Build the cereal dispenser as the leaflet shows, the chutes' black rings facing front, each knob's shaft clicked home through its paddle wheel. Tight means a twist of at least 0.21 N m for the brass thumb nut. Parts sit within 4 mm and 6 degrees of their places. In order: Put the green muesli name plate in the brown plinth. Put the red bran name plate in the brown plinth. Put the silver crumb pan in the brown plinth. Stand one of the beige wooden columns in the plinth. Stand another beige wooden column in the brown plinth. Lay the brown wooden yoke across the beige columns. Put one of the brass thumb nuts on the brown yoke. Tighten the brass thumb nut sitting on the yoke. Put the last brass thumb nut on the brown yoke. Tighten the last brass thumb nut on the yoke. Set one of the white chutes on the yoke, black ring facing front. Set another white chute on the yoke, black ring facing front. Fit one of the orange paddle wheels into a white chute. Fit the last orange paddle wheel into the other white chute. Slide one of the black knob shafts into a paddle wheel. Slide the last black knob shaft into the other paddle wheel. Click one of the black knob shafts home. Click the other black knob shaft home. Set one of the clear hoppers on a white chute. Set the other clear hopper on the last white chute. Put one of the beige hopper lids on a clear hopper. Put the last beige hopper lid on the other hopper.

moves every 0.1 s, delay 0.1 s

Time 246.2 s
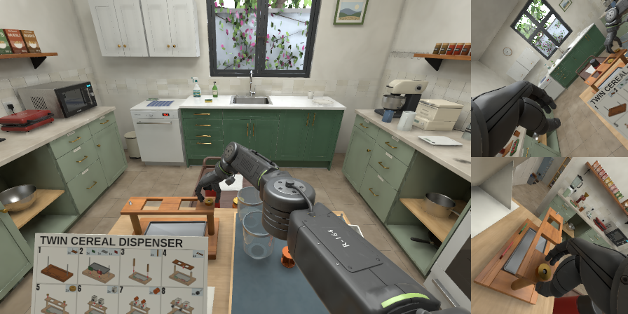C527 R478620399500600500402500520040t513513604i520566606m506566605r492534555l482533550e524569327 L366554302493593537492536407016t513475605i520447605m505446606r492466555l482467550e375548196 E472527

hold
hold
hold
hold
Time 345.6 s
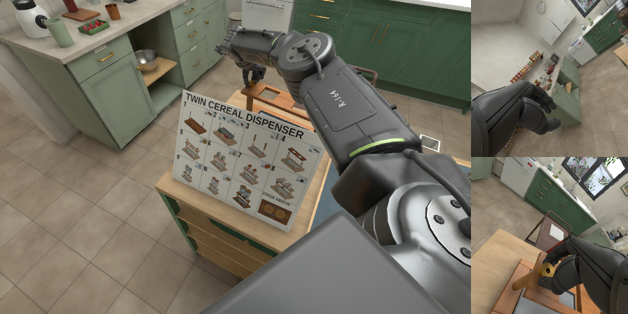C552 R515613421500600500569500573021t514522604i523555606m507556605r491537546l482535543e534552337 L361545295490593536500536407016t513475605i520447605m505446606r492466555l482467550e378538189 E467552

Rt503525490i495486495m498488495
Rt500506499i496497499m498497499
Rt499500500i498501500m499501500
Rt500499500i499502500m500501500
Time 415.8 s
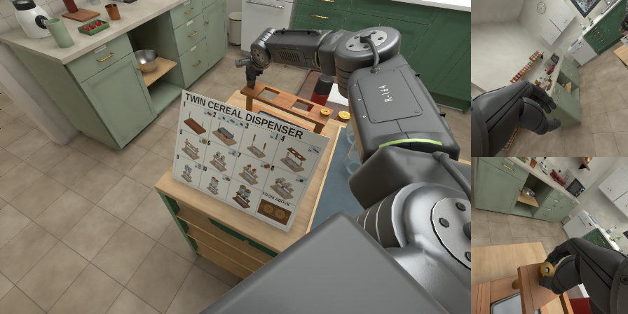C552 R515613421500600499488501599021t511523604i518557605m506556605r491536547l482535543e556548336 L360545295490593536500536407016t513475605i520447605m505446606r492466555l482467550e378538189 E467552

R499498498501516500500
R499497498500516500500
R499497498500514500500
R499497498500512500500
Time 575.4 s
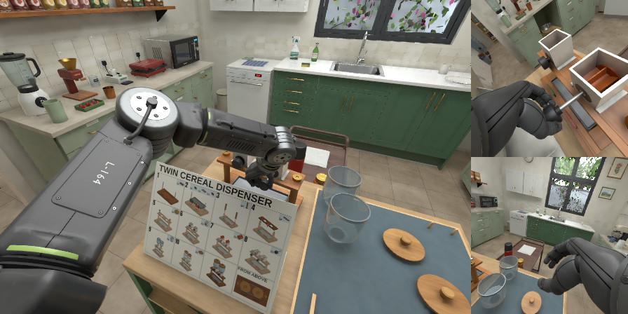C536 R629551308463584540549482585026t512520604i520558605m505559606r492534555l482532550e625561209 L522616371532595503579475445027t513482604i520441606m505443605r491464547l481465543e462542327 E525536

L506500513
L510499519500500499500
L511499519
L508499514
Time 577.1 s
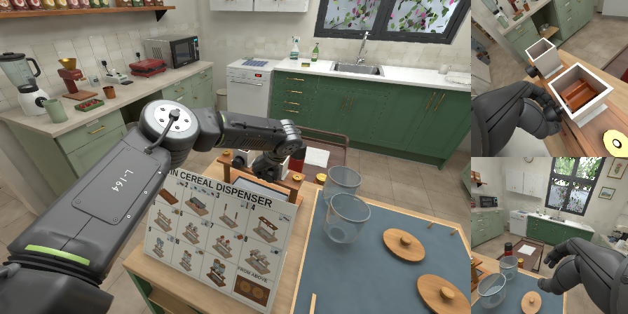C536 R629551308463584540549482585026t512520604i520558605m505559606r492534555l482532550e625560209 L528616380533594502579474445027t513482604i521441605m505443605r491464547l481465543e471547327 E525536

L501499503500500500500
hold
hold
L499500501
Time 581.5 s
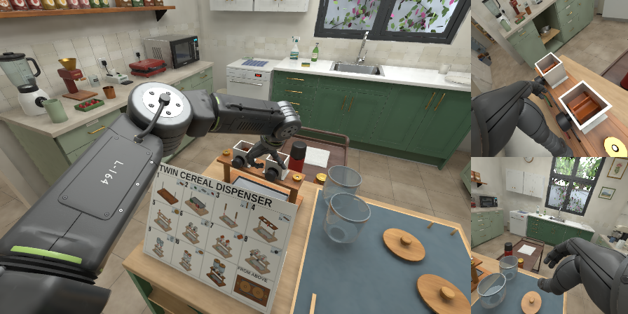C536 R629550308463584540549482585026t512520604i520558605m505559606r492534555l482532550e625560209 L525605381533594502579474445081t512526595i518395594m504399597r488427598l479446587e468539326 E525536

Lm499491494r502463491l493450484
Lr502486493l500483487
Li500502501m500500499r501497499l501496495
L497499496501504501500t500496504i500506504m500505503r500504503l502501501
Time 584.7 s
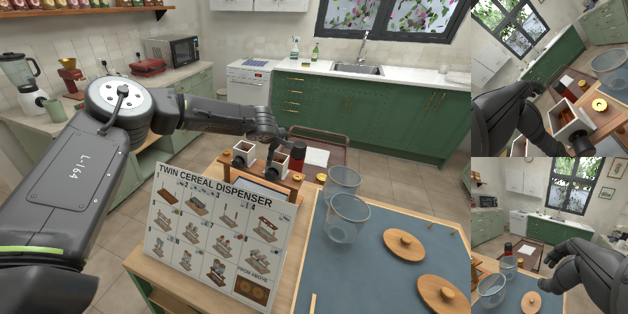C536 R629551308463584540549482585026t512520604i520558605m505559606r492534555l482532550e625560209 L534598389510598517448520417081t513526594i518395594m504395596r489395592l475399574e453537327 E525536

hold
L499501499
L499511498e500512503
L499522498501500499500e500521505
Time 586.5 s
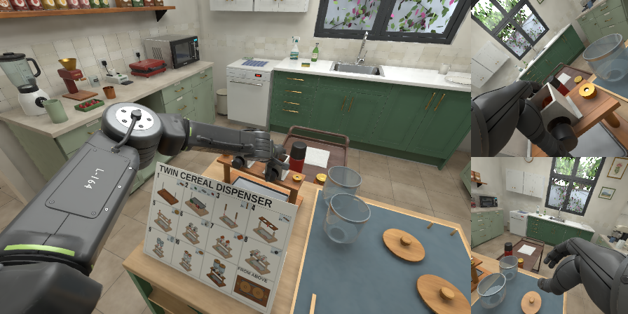C536 R629551308463584540549482585026t512520604i520558605m505559606r492534555l482532550e625561209 L534613389511598518448521417081t513522596i518400598m504399599r489399596l476401577e453548329 E525536

Lt500498501i500500499m500506503r500506504l500504503
Lt500498501i500499499m500506503r500506503l500504504
Lt500497502m500505503r500507503l500506505
Lt500497502m500504502r500506502
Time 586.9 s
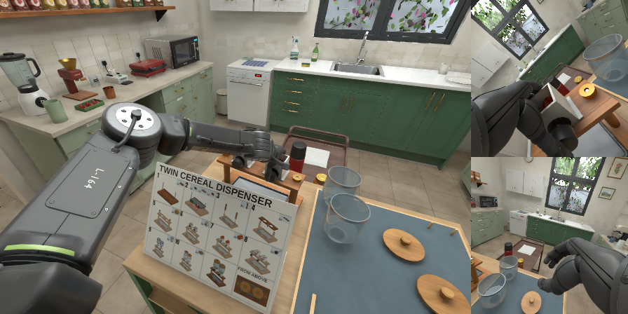C536 R629551308463584540549482585026t512520604i520558605m505559606r492534555l482532550e625561209 L534613389511598518448521417081t513519598i518400598m504406603r489406600l476406581e453548329 E525536

Lt500497502m500505502r501500500l500504503
Lt500496502m500505501r500499499l500504503
Lt500496502
Lt500499500m500505500l500504502
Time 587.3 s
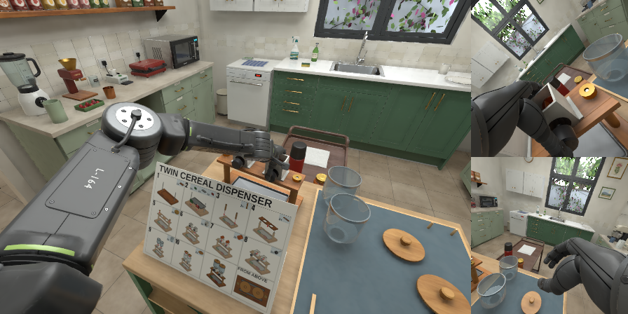C536 R629551308463584540549482585026t512520604i520558605m505559606r492534555l482532550e625561209 L534613389511598518448521417081t513516600i518400598m504412605r489407600l476412586e453548329 E525536

Lt500501499m500505500r500499500l500503502
Lt500495501i500502501m500501500l500499500
Lt500478505i500510504m500505501r500501501
Lt501459504i500519506m500511501r500505502
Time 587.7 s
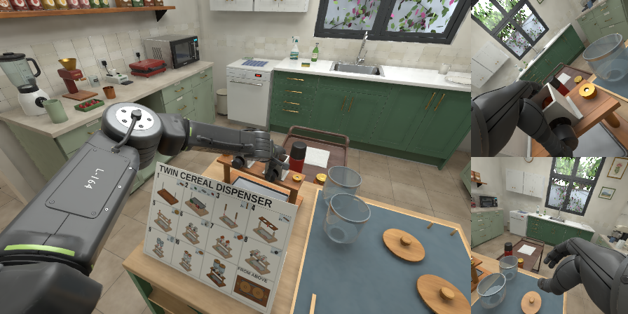C536 R629551308463584539549482585026t512520604i520558605m505559606r492534555l482532550e625561209 L534613389511598518448521417081t513514601i518402599m504414605r489405600l476415587e453548329 E525536

Lt502445498i499525506m500517500r501509502
Lt502446497i499522505m500517500r501509502
Lt503445496m500518500r500506502l500499500
Lr500509502
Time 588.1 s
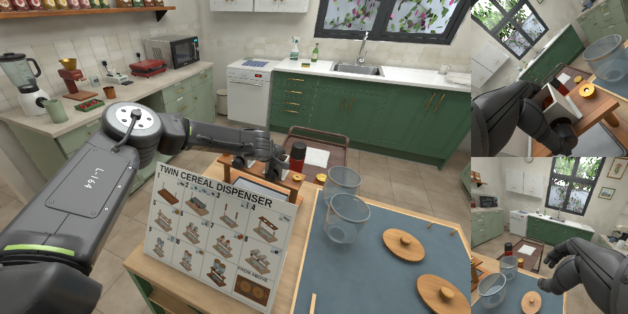C536 R629551309463584540549481585026t512520604i520558605m505559606r492534555l482532550e625561209 L534613389511598518448521417081t512511603i517409600m503415605r490410601l477414587e453548329 E525536

hold
Li500518504r500509502
Lt503445495m500518499r500502501
Lt502446495
Lt502446495i500517504r500505502
Lr500509503
Lr500510503
Lr501511503
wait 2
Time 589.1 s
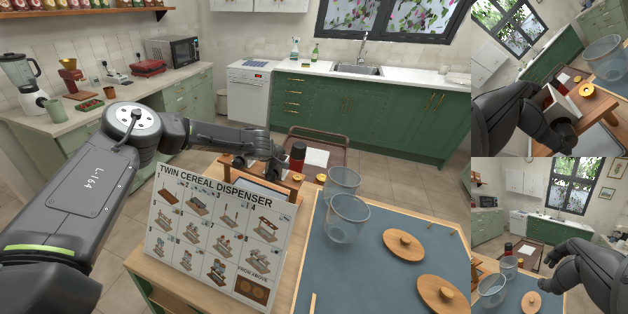C536 R629551309463584540549481585026t512520604i520558605m505559606r492534555l482532550e625561209 L534613389511598517448520417081t513511603i517409600m503415605r489411601l476414587e454548329 E525536

Lr500510502
hold
Lt501446495r500509502
Lr500505502
hold
Lm501519499r500507502
Lt501447495r501511503
hold
Li500517504
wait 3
Lr500510502
Li500516504m500519499
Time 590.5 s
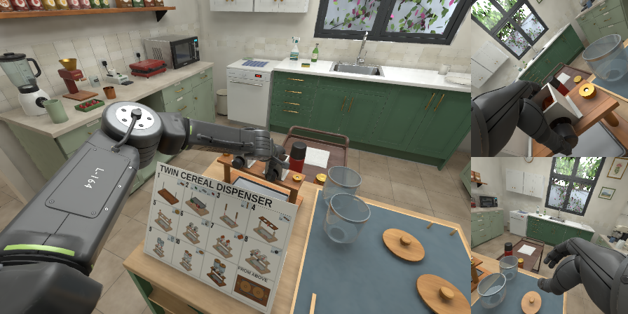C536 R629551309463584540549481585026t512520604i520558605m505559606r492534555l482532550e625561210 L534613389511598517448520417081t513511603i517409600m503415605r489410601l476414587e454548329 E525536

Lm500519499r500509502
Lm500520499r500505502
Lm500520500
Lr500508502
Lr500511503
hold
Lr500508502
Lr500509502
hold
Lr500507502
Lr500506502
hold
Li500516504r501508502
Lt501448495r501510503
L499500500500500500500
Lr500509502
Lr500511503
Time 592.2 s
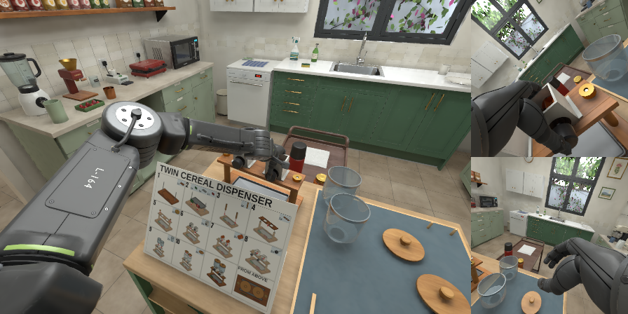C536 R629551309463584540549481585026t512520604i520558605m505559606r492534555l482532550e625561209 L534613389510598517448520417081t513510603i517409600m503415606r489410601l476414587e454548329 E525536

Lt500448495r500510502
Lm501521499r500507502
L499499499500500500500i500516504r501508502
Lr501507502
hold
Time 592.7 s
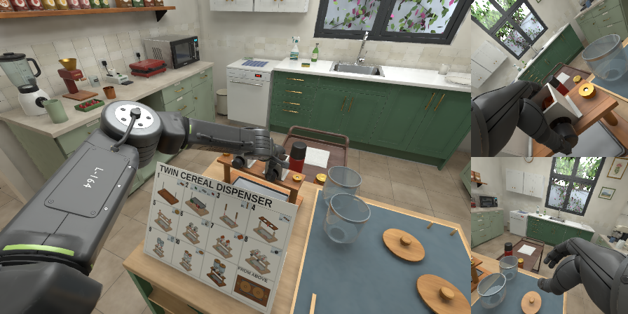C536 R629551309463584540549482585026t512520604i520558605m505559606r492534555l482532550e625561209 L534613388510598516447519417081t513510603i517408600m503415606r489411601l476414587e453547329 E525536

Lr500507502
Lt499466501i500510503m500514500r500505502
Lt500492502i500502501m500503501r500501501
Lt500501500i500499500m500499500r501500500l500499500
Lt500501500i500499499m500499500r500499500l500498499
Lt499500500i500499499m500499500r500499500l500497498
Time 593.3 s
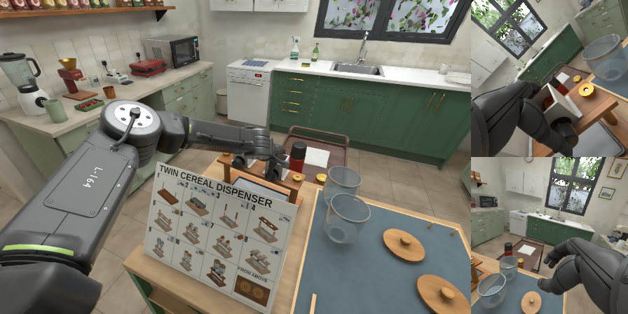C536 R629551308463584540549482585026t512520604i520558605m505559606r492534555l482532550e625561209 L534612388510598516447519417081t513515602i517406599m503413606r489408601l476413586e453547329 E525536

Lt500499501i500498499m500498500r500498500
Lt500503498i500491494m500491496r500492496l500494496
Lt500510493i500488493m500486492r501490494l499488490
Lt500514490i500489493m500486491r501488491
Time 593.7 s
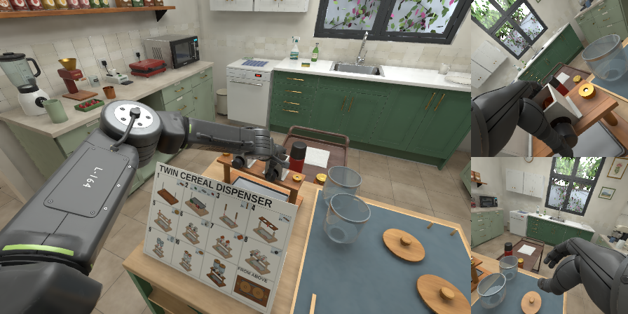C536 R629551308463584540549481585026t512520604i520558605m505559606r492534555l482532550e625561209 L534612388510598517447519417081t513519599i517398594m503404602r489401597l476407582e453547329 E525536

Lt498508494r500493495
Lt500502498i500497498r500498498
Li500498499l499497497
Ll499497497
Ll499497497
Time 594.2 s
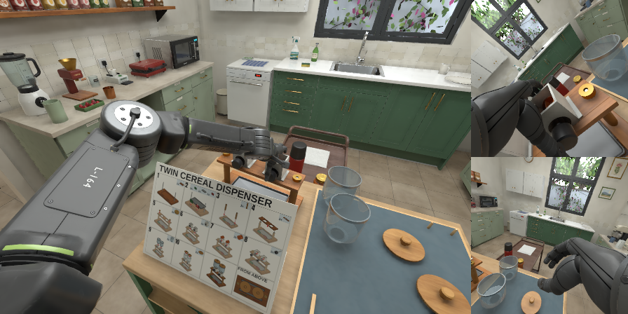C536 R629551308463584540549482585026t512520604i520558605m505559606r492534555l482532550e625561209 L534612388510598517447519417081t513526594i517390590m503396596r490395592l476401577e453547329 E525536

Li500501502
Li500503503l500498498
Li500504504
L498496500501500499500i500504503
L499486501502499498500
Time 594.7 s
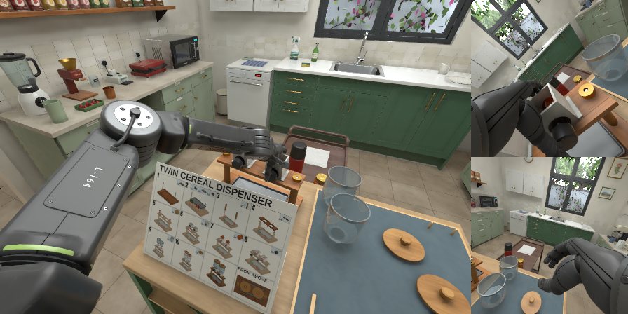C536 R629551308463584540549482585026t512520604i520558605m505559606r492534555l482532550e625561209 L534612388510598517447519417081t513526594i517393593m503396596r490395592l476399575e453547329 E525536

L499475502
L497465503
L491464506501499499500
L476471514e486486497
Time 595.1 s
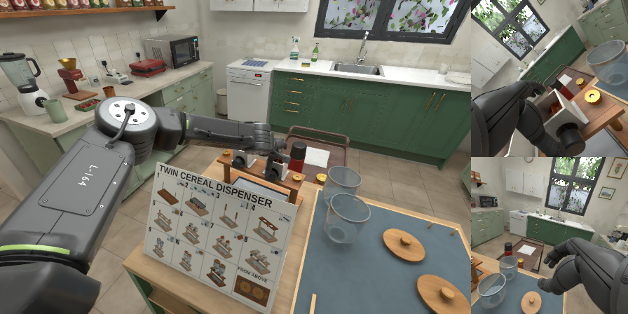C536 R629551308463584540549482585026t512520604i520558605m505559606r492534555l482532550e625561209 L533605389512598518448522417081t513526594i517395594m503396596r490395592l476399575e451544328 E525536

L461482522
L449492529500499500500
L444497532
L442499533500499500500
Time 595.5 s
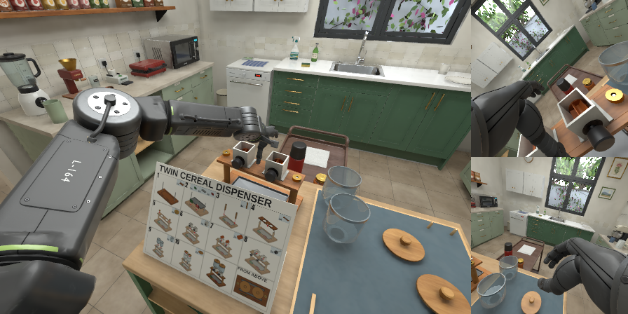C536 R629551308463584540549482585026t512520604i520558605m505559606r492534555l482532550e625561209 L522599397512598519449522417081t513526594i517395594m503396596r490395592l476399575e443542327 E525536

L447499529e479508498
L463499520e487505498
L480499510e495502499
hold
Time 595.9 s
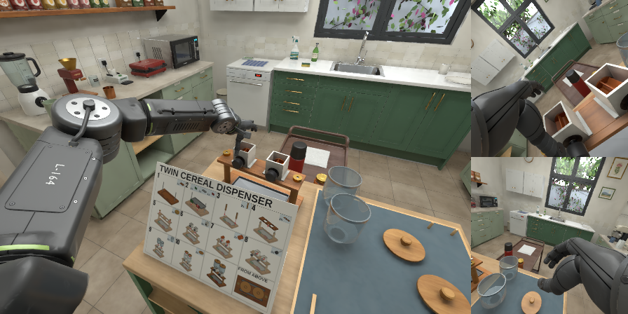C536 R629551308463584539549481585026t512520604i520558605m505559606r492534555l482532550e625561209 L508599405512598519450522416081t513526594i517395594m503396596r490395592l476399575e438544326 E525536

hold
L499499499
hold
L499502498
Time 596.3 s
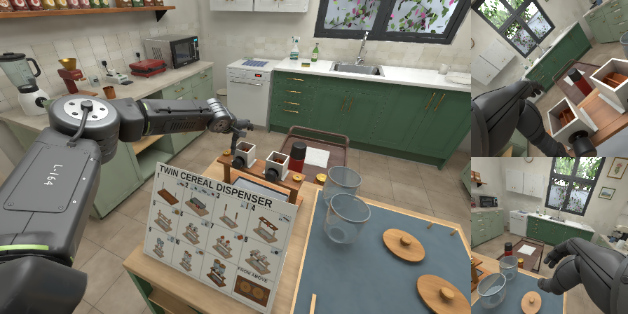C536 R629551308463584539549482585026t512520604i520558605m505559606r492534555l482532550e625561209 L506599406512598519450522416081t513526594i517395594m503396596r490395592l476399575e437544327 E525536

L500512497
L500523496499500501500
L500530497
L500531498
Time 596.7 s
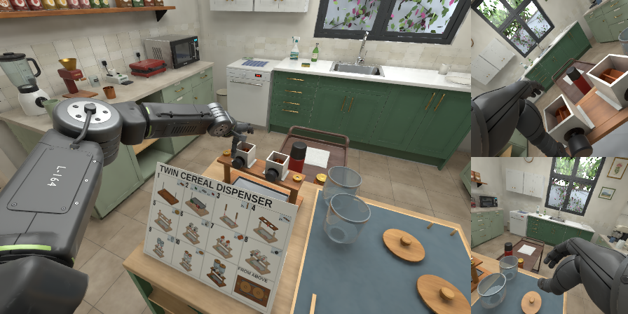C536 R629551308463584540549482585026t512520604i520558605m505559606r492534555l482532550e625561209 L507605406511598518449521416081t513526594i517395594m503396596r490395592l476399575e438546327 E525536

L499528498
L499522498
hold
L499506498
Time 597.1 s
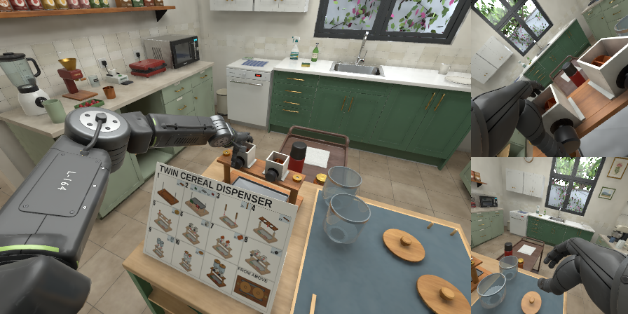C536 R629551308463584539549482585026t512520604i520558605m505559606r492534555l482532550e625561209 L507613405511598518450521416081t513526594i517395594m503396596r490395592l476399575e439550328 E525536

hold
hold
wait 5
L500499498t500496503i501505504m500504503r500503503l501504504
Lt500495503i501506504m500505503r500505504l501505504
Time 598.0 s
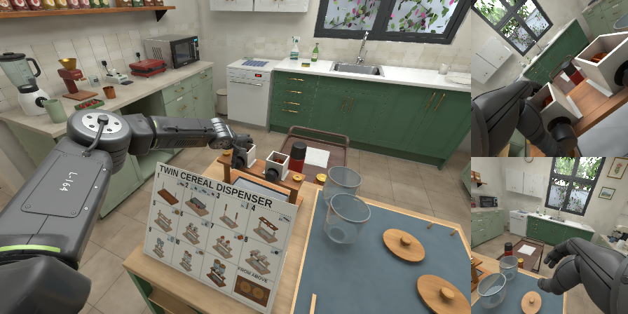C536 R629551308463584539549482585026t512520604i520558605m505559606r492534555l482532550e625561209 L507613405511598518450521416081t513526594i517395594m503396596r490395592l476399575e439551328 E525536

Lt500496503i500506504m500505504r500505504l500505504
Li500506504m500505504r500506504l500504504
Lt500498501i500501500m500505503r500506503l500506505
Lt500498501i500500499m500506503r500506503
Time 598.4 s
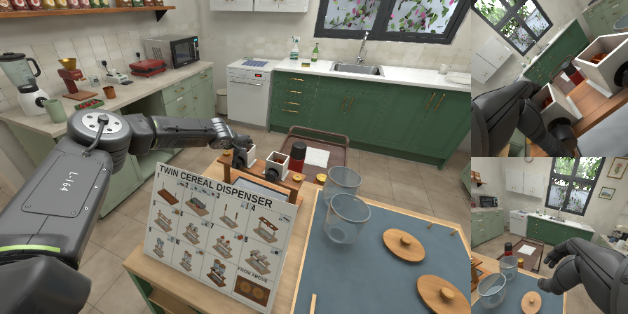C536 R629551308463584539549482585026t512520604i520558605m505559606r492534555l482532550e625561209 L507613405511598518450521416081t513521598i518402599m503402601r490402598l476406581e439551328 E525536

Lt500496502i500499499m500505503r500505503l500504503
Lt500496502m500505502r500504503l500505503
Lt500496502i500498499m500505502r500499500
Lt500496502m500505501l500503502
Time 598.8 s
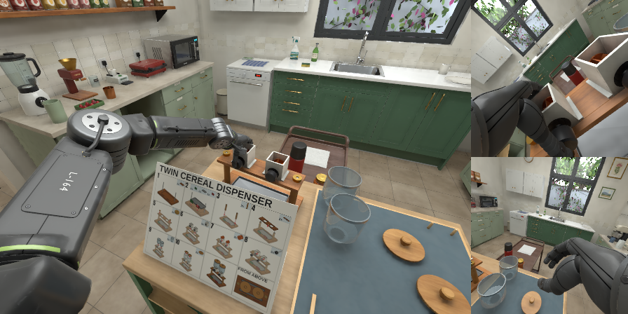C536 R629551308463584539549482585026t512520604i520558605m505559606r492534555l482532550e625561209 L507613405511598518449521416081t513517600i518401598m503409604r490406601l476413586e439551328 E525536

Lt500496503m500504501
Lt500502499m500506500
Lm500501500l500502501
Lt500488503i500505502m500502500r500503501l500499499
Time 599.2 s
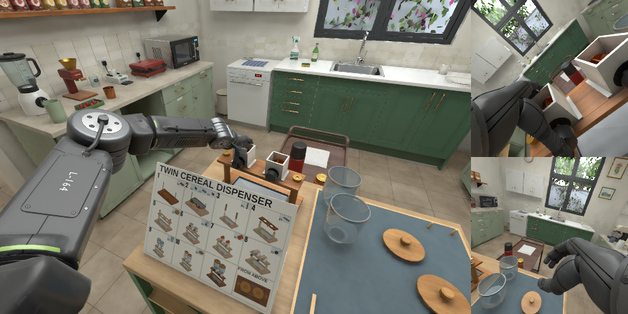C536 R629551308463584540549481585026t512520604i520558605m505559606r492534555l482532550e625561209 L507613405511598518449521416081t512516601i518399597m503414605r490404600l476414587e439551328 E525536

Lt501470505i499513505m500508501r500506502
Lt502453502i499521507m500514501r500508502l500498499
Lt502444496i499523505m500518500r500509503
Lm500518500r500507502
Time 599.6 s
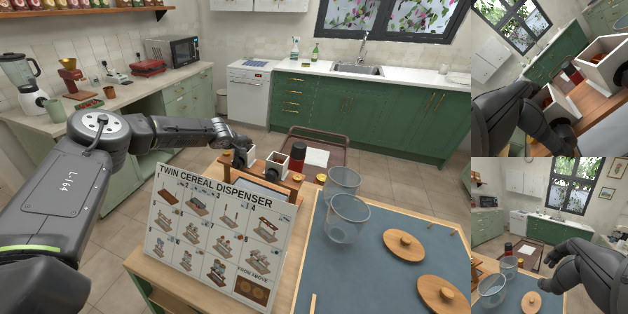C536 R629551308463584540549481585026t512520604i520558605m505559606r492534555l482532550e625561209 L507613405511598518449521416081t513511602i517407600m503415605r489408601l476413586e439550328 E525536

Lt502445495m501519499
Li500517504r501506502
Lr501509502
Lm500518500r501511503
Lr500511503
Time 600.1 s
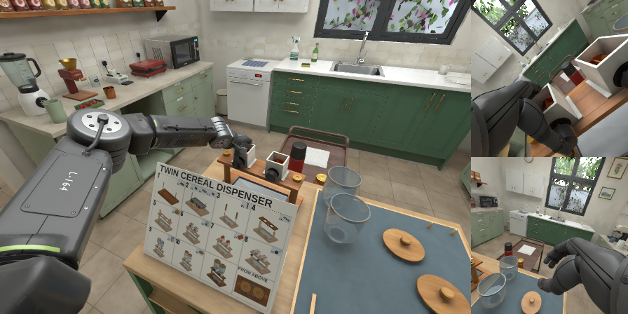C536 R629551309463584540549481585026t512520604i520558605m505559606r492534555l482532550e625561209 L507613405510598517449520416081t513510603i517409600m503415605r489410601l476413586e440550328 E525536

Lm500519500r500507502
Lr500509502
Lt501445495
Lr501507502
Lr501504502
Lt501445495
Lr500510503
Lt501446495r500507502
Li501517504m501519499
Lt501446495r501511503
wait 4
Lt500446495i500516504m501519500
hold
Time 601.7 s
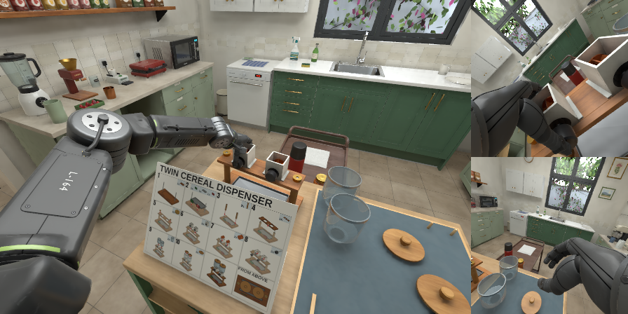C536 R629551309463584540549481585026t512520604i520558605m505559606r492534555l482532550e625561209 L507613405510598517449520416081t512511603i518409600m503415606r490410601l476413586e440550328 E525536

hold
hold
hold
Lt500447495m500520499
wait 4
Lm501520500
Lr500511503
hold
hold
hold
Lt500447496
Lr501511503
L499500500500500500500i500516504
L499500499i500515504
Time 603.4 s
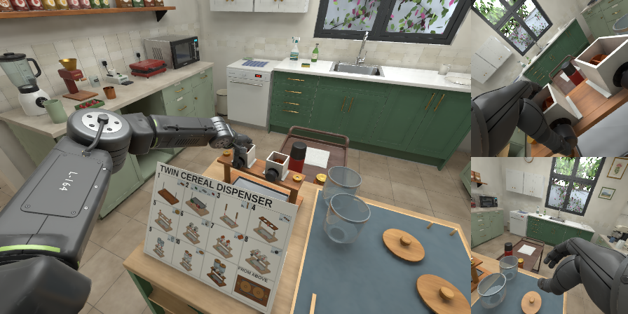C536 R629551309463584540549481585026t512520604i520558605m505559606r492534555l482532550e625561209 L507613405510598517449520416081t512511603i517409601m503415606r489410601l476413586e440550328 E525536

hold
hold
L499499499t500447496
hold
hold
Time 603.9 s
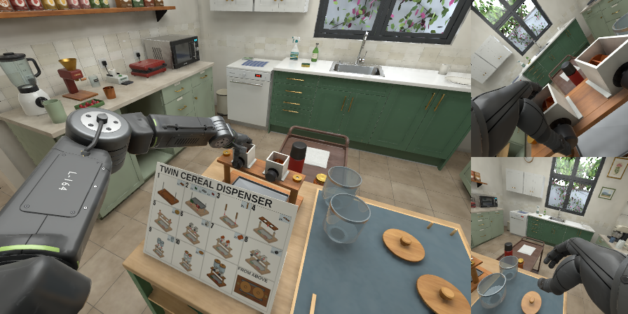C536 R629551308463584539549482585026t512520604i520558605m505559606r492534555l482532550e625561209 L507612405510598517449520416081t513511603i517409601m503415606r490410601l476413586e439550328 E525536

hold
Lt499455499i500513504m500517500r500509502
Lt499481503i500505502m500507501r500504501
Lt500501500i500500499m500499500r500499500
Li500500499l500499499
Lt500501500i500499499m500498500r500498500l500498498
L499500498500500500500i500497499m500498500r500498500l500497498
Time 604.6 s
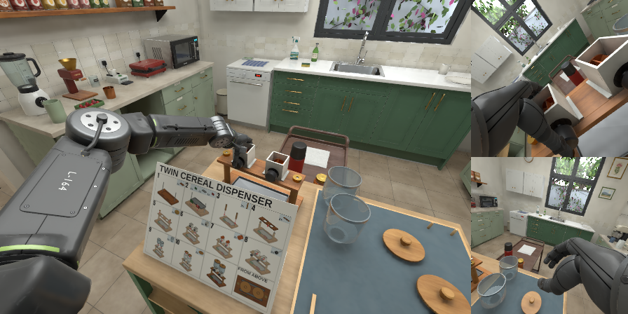C536 R629551308463584539549482585026t512520604i520558605m505559606r492534555l482532550e625561209 L507612405510598517449520416081t513516601i517407599m503413606r489408601l476413586e439550328 E525536

Lt500501500i500494497m500495498r500496498l500495497
Lt500507495i500488493m500488493r501494496l500491493
Lt501514490i500488493m500486492r501490492l499490491
Lt499510493i500491495m500488493r500490493
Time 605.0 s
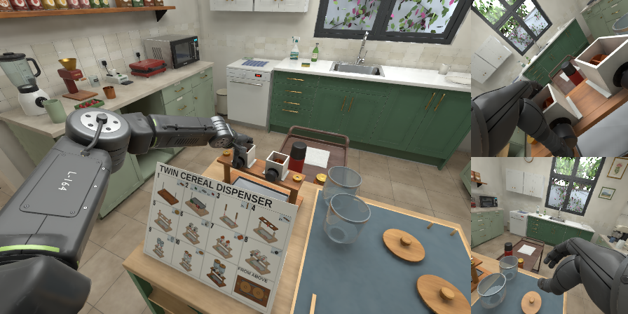C536 R629551308463584540549482585026t512520604i520558605m505559606r492534555l482532550e625561209 L507612405510598517449520416081t513523597i517396593m503402600r490401597l476403579e439550328 E525536

L499499499t500504497i500495497
Lt500499500i500497498r500498499l500498499
hold
hold
Ri500501500 Li500501501
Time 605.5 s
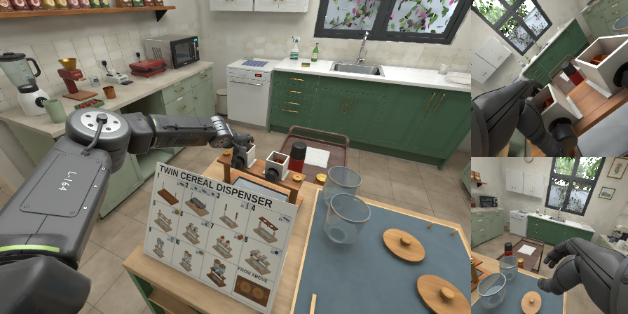C536 R629551308463584540549482585026t512520604i520558605m505559606r492534555l482532550e625561209 L507612405510598517449520416081t513526594i518390590m503395596r490395593l475399575e439550328 E525536

Rt500495501i500507501m500504500r500499502 Li500503503m500500499
Rt500484502i499518502m499513501r500500518l501497507 Li500504503
Rt500475500i498524500m499523501r498518540l500505528 Li500504503
Rt501476497i498521497m498525499r496545542l496530539 Li500503502
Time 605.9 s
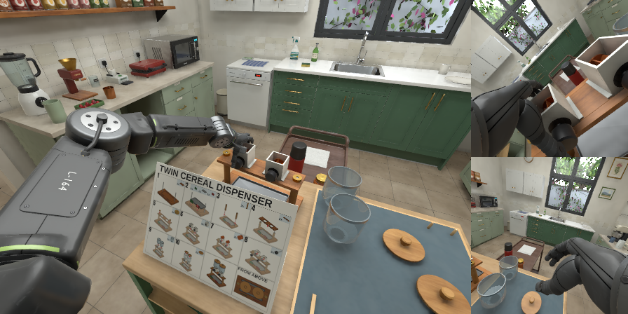C536 R629551308463584539549482585057t512505606i519577607m505572607r491535577l483529562e625561209 L507612405510598517449520416081t513526594i517394593m503395596r490395593l475399575e439550328 E525536

Rt501485497i499513497m499518498r498554525l492554526
Rr500534506l495544508
Rr501517499l498526495
Rl500510496
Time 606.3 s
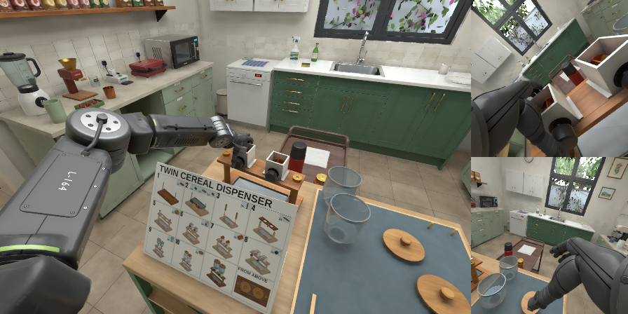C536 R629551308463584539549482585080t513490603i518590604m504590605r489586603l477582588e625561209 L507612405510598517449520416081t513526594i517396594m503395596r490395593l475399575e439550328 E525536

R498501500t500506501i500498501m500497500r500499499l500493503 L499498498
R491513511t500513501i500492501m500491500r500490499l500484505 L499490499501500499500
R483528524t500515501i500488501m500487500r500489500l500495502 L499479500502501499500
R477541534t500513500i500488500m500487500r500488500l500498501 L499468501
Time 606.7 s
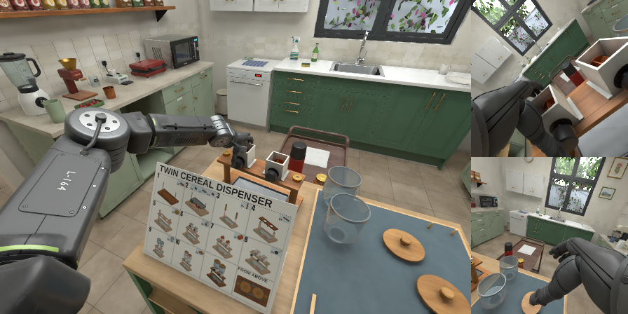C536 R627554311463584539549482585066t513502604i518581605m504581605r489580602l477574591e625562210 L507610405511598518449521417081t513526594i517396594m503395596r490395593l475399575e438549328 E525536

R473547540499501500500t500513500i500489500m500488500r500488500l500495501 L497461500
R472549541499502500500t500514500i500488500m500488500r500488500l500487501 L491456492503498499500
R471549541498503500500t500506500i500488500m499488500r500488500l500488500 L484452483505496498500e472475488
R471548541498505500500t500504500i500490500m499493500r500495500l500497500 L477450476507494497500
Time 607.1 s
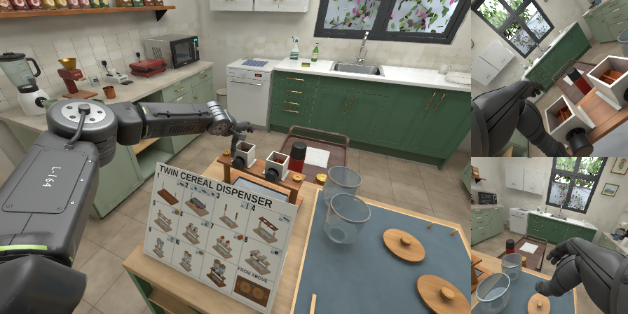C536 R619570324463585539550483585036t513516605i518566605m504565605r489565602l476564592e623568218 L505597404511597521450524416081t513526594i517396594m503395596r490395593l475399575e433543325 E525536

R471548541497506500500t500503500i500495500m500495500r500495500l500498500 L473449471508492496500
R471548541495508499500m500499500r500498500 L471449469508492496500
R471549542494510499500t501519495i499490498m500494499 L471449469509491496500
R471549542493512499500t500503500i500498500m500499500 L471449469508491496500
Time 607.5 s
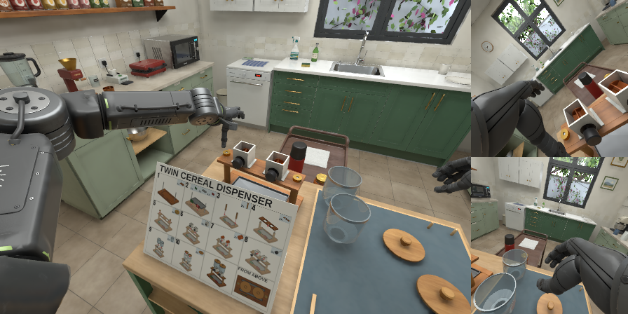C536 R611586338466587537557487581023t513523604i518558605m503560605r489560602l476562592e619574231 L496581395513594531459533415081t513526594i517396594m503395596r490395593l475399575e419538319 E525536

R472549542492513499500t499496500i500501500e474515549 L472449469508491496500e465494477
R472549542492514499500t499491502e470513551 L471449469508492496500e467495476
R472549542491515499500e465511552 L471449469509492496500e470497477
R472548542491516499500 L471450468509492497500
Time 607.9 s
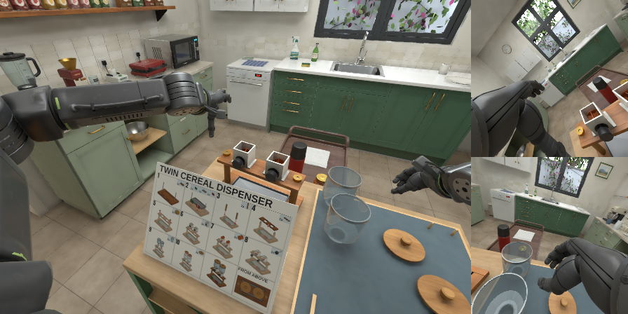C536 R602602352471590533568494573027t512520604i518559605m503560605r489560602l476562592e611579246 L487564386514590541469543415081t513526594i517396594m503395596r490395593l475399575e407537311 E525536

R473547540491516499500 L472451469508491497500
R479535529493512499500 L479464477506493498500
R488520516 L488478486
hold
